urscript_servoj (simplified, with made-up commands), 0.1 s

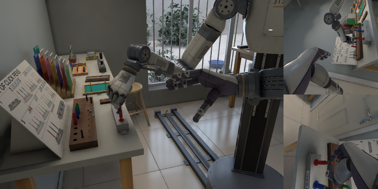R joints -2 29 34 106 27 -79 -30, 442 -570 94, -2 -35 -94, 100 2 -2, 2, tips 18 34 106, 18 57 108, 7 44 70, -10 41 62, -21 40 56. L joints 53 -6 -61 63 108 -32 -110, 563 -298 208, 48 -71 -52, 51 71 -49, 96, tips 15 12 123, 21 -106 124, 4 -106 125, -13 -107 122, -28 -104 102. Torso joints 716. Base. Camera 1085 -207 453, -85 -35 -39, -36 93 -4
right: servoj([-0.0309, 0.5079, 0.5919, 1.8576, 0.4714, -1.3711, -0.5309])
right: rq_move(251)
right: set_thumb([0.018, 0.034, 0.106])
right: set_index([0.018, 0.057, 0.108])
right: set_middle([0.007, 0.044, 0.070])
right: set_ring([-0.010, 0.041, 0.062])
right: set_little([-0.021, 0.040, 0.056])
left: servoj([0.9320, -0.1086, -1.0707, 1.0973, 1.8828, -0.5658, -1.9236])
left: rq_move(0)
left: set_thumb([0.015, 0.012, 0.123])
left: set_index([0.021, -0.106, 0.124])
left: set_middle([0.004, -0.106, 0.125])
left: set_ring([-0.013, -0.107, 0.122])
left: set_little([-0.028, -0.104, 0.102])
set_torso([0.716])
set_base([0.000, 0.000, 0.0000])

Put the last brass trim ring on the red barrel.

right: servoj([-0.0338, 0.5040, 0.5906, 1.8581, 0.4691, -1.3667, -0.5308])
right: rq_move(255)
right: set_thumb([0.018, 0.036, 0.105])
right: set_index([0.018, 0.056, 0.107])
set_base([0.000, 0.000, -0.0001])
